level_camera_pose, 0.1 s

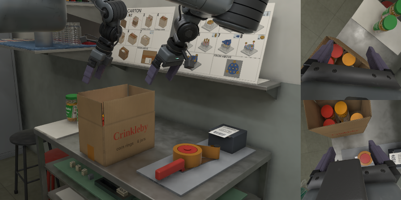R 35 195 1024, -37 85 38, 71 0 70, 94. L -235 225 1175, -40 91 13, 29 0 96, 91. Base. Camera 525, 0 26 97, 100 -1 0
R509549506463585538571500570094 L441556544460591513529500596091 B500500500

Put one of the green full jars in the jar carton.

L436557553462591519544500590091
